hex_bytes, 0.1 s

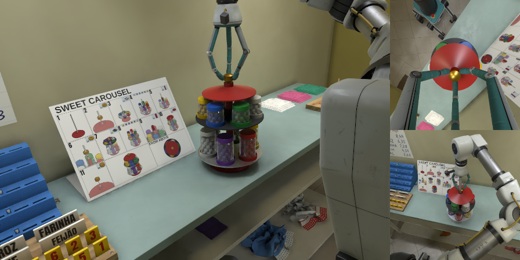R 88 222 887, 0 100 0, -76 0 65, 30, tips 0 -22 200, 18 9 200, -18 12 200. Base. Camera 527, -3 41 91, 100 6 0

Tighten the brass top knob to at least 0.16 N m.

7FD7F3800802806A8FEEB8008457E679F7D07DA85A7D57D9800800800
